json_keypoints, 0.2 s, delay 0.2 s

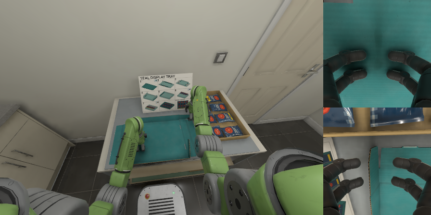R 583 -271 59, 7 0 -100, -100 -1 -7, 49, tips 19 -33 131, 18 32 131, -18 32 131, -18 -32 131. L 410 102 10, 1 0 -100, 100 1 1, 32, tips 18 24 131, 18 -25 130, -18 -25 131, -18 25 131. Base. Camera 107 -8 737, 65 -6 -76, -9 -100 0
{"right": {"points": [574.9, -271.2, 178.5, 617.2, -270.8, 61.1, 548.5, -271.3, 56.5], "thumb": [18.8, -32.6, 130.9], "index": [18.4, 32.2, 130.6], "middle": [-18.4, 31.8, 130.7], "ring": [-18.4, -32.0, 130.6]}, "left": {"points": [409.4, 102.9, 129.5, 436.4, 102.6, 9.7, 384.2, 102.1, 9.3], "thumb": [18.5, 23.7, 130.8], "index": [18.4, -24.6, 130.5], "middle": [-18.4, -24.6, 130.6], "ring": [-18.4, 24.6, 130.7]}, "base": [0.0, 0.0, 0.000]}

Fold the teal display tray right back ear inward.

{"right": {"points": [575.5, -270.6, 164.4, 617.5, -270.3, 46.8, 549.1, -270.7, 42.4], "thumb": [18.9, -31.7, 130.8], "index": [18.4, 32.0, 130.5], "middle": [-18.4, 31.1, 130.7], "ring": [-18.4, -31.7, 130.5]}, "left": {"points": [407.4, 102.8, 117.7, 437.3, 102.9, -2.2, 378.5, 102.3, -2.4], "thumb": [18.5, 23.3, 131.0], "index": [18.4, -30.6, 135.5], "middle": [-18.4, -27.8, 134.6], "ring": [-18.4, 27.0, 132.0]}}
